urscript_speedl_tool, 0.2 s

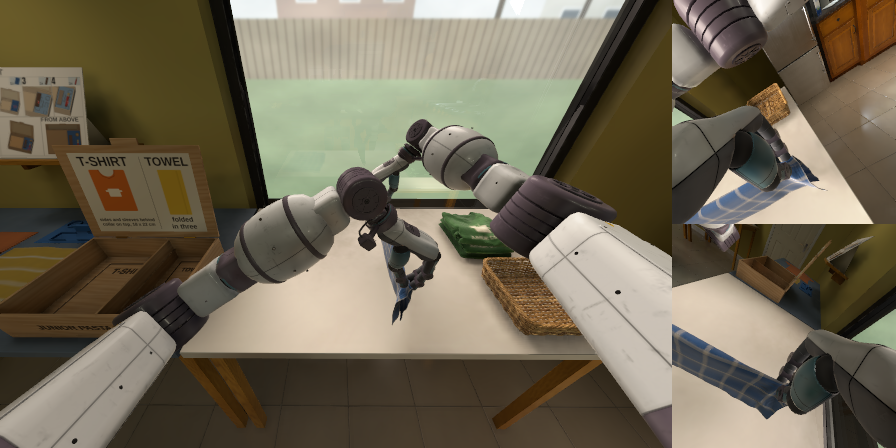R 169 407 728, 3 100 0, -100 3 5, 0, tips 22 51 151, 30 68 154, 6 64 152. L 168 407 350, 3 100 -1, -100 3 -1, 0, tips 21 -49 151, 28 -68 154, 6 -66 152. Base. Head 0 35. Camera 583, 0 57 82, 100 0 0

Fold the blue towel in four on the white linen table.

speedl(in_tool([0.022, 0.024, 0.054, 0.09, 0.00, 0.04]), a=5) # right
rq_move(255) # right
set_thumb([0.000, 0.000, 0.000]) # right
set_index([0.000, 0.000, 0.000]) # right
set_middle([0.000, 0.000, 0.000]) # right
speedl(in_tool([0.018, 0.025, 0.054, 0.13, 0.00, 0.00]), a=5) # left
rq_move(255) # left
set_thumb([0.000, 0.000, 0.000]) # left
set_index([0.000, 0.000, 0.000]) # left
set_middle([0.000, 0.000, 0.000]) # left
set_base([0.000, 0.000, 0.00])
set_head([0.00, 0.00])
